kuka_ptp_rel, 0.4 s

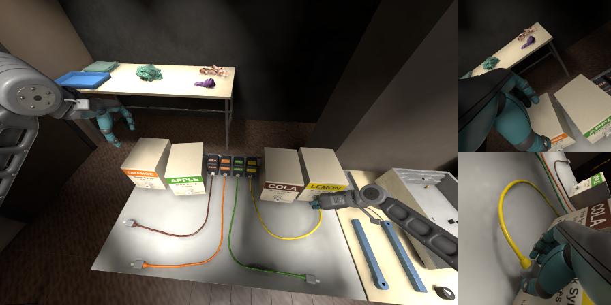R joints 51 68 -72 81 116 -50 -108, 538 -414 61, 37 -8 -92, -4 99 -11, 35, tips 18 24 124, 23 75 125, 6 74 125, -10 43 57. L joints 72 54 -38 102 62 -98 33, 575 318 453, 0 0 -100, -100 0 0, 58, tips 15 -9 124, 24 -80 126, 6 -84 125, -10 -40 66. Torso joints 422. Base. Camera 238 1 764, 66 1 -75, 2 -100 0

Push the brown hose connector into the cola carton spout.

R: PTP_REL {A1 1.83, A2 7.65, A3 0.22, A4 12.33, A5 -5.64, A6 1.79, A7 13.22}
R: GRIP(40.7)
R: SET_thumb({thumb_x -1.1, thumb_y 0.5, thumb_z 0.2})
R: SET_index({index_x 1.0, index_y -3.0, index_z 0.7})
R: SET_middle({middle_x 0.0, middle_y -2.1, middle_z 0.2})
R: SET_ring({ring_x 0.1, ring_y -1.4, ring_z 6.0})
L: PTP_REL {A1 -5.30, A2 8.70, A3 1.30, A4 8.13, A5 0.70, A6 2.24, A7 -4.14}
L: GRIP(43.6)
L: SET_thumb({thumb_x 0.1, thumb_y -2.5, thumb_z 0.0})
L: SET_index({index_x 0.0, index_y 2.1, index_z 0.1})
L: SET_middle({middle_x 0.0, middle_y 5.1, middle_z 0.1})
